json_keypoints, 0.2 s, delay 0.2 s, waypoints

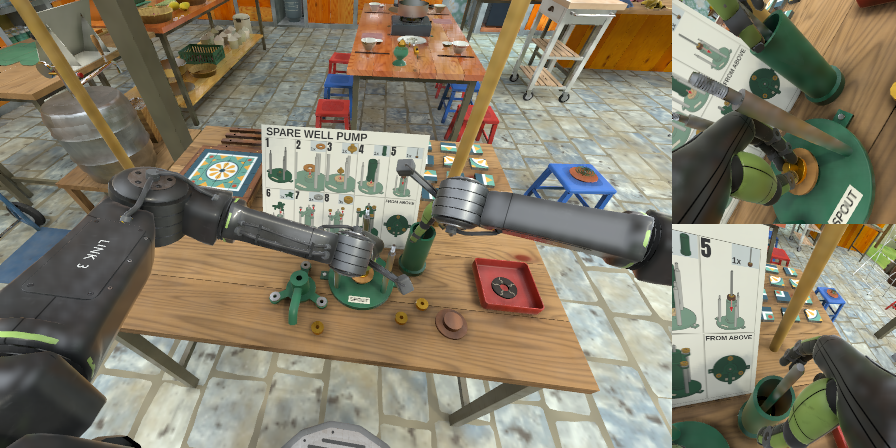R 547 -129 160, 15 22 -96, 82 -57 0, 76, tips 15 2 124, 24 92 126, 6 92 125, -10 40 66, -21 39 60. L 486 -1 59, 8 15 -99, -92 40 -1, 5, tips 15 -37 124, 24 -57 125, 6 -58 126, -10 -43 56, -22 -42 51. Base. Camera 103 10 629, 67 9 -74, 14 -99 0
{"right": {"points": [529.1, -156.1, 275.9, 508.0, -102.2, 160.5, 586.7, -156.3, 160.4], "thumb": [14.8, 1.6, 124.4], "index": [23.8, 92.2, 125.7], "middle": [6.1, 91.9, 125.4], "ring": [-9.6, 39.9, 65.6], "little": [-21.4, 39.1, 59.6]}, "left": {"points": [476.4, -18.9, 177.5, 474.3, 4.5, 59.1, 497.4, -5.7, 59.4], "thumb": [14.9, -37.3, 124.0], "index": [23.8, -57.5, 125.4], "middle": [6.4, -57.6, 125.8], "ring": [-9.9, -42.9, 55.5], "little": [-21.9, -42.0, 50.7]}, "base": [0.0, 0.0, 0.000]}

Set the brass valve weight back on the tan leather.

{"right": {"points": [529.5, -155.9, 272.2, 509.5, -102.6, 156.8, 586.1, -155.3, 156.7], "thumb": [14.8, 4.6, 124.4], "index": [23.7, 90.3, 125.7], "middle": [6.1, 88.9, 125.4], "ring": [-9.6, 39.9, 65.2], "little": [-21.3, 39.0, 60.1]}, "left": {"points": [476.5, -18.8, 177.4, 476.8, 3.6, 59.1, 495.1, -4.5, 59.3], "thumb": [15.5, -50.1, 119.4], "index": [22.8, -49.5, 122.4], "middle": [5.4, -50.6, 121.8], "ring": [-10.1, -42.7, 55.6], "little": [-21.5, -42.0, 50.8]}, "base": [0.3, 0.1, 0.001]}
